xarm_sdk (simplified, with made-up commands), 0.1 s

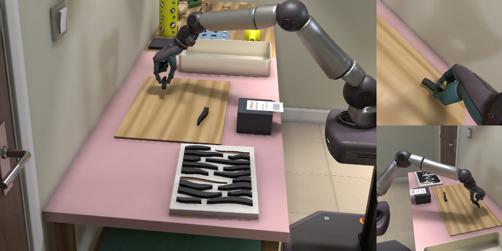R 730 -89 66, 0 0 -100, 99 17 0, 4, tips 15 33 124, 15 61 125, 6 44 64, -10 41 57, -21 41 52. Base. Camera 428 1778 774, 10 -90 -42, -99 -12 2
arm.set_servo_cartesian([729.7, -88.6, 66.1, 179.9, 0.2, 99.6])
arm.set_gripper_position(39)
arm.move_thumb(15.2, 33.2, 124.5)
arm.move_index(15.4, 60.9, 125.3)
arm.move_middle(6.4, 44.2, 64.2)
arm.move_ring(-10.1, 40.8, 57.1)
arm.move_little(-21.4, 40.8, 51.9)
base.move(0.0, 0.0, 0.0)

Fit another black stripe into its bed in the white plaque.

arm.set_servo_cartesian([688.5, -21.7, 70.3, 180.4, 0.1, 112.7])
arm.set_gripper_position(0)
arm.move_thumb(16.0, 42.3, 121.4)
arm.move_index(16.5, 52.0, 122.5)
arm.move_middle(6.4, 45.2, 62.5)
arm.move_ring(-10.4, 41.0, 56.6)
arm.move_little(-21.4, 41.7, 51.0)
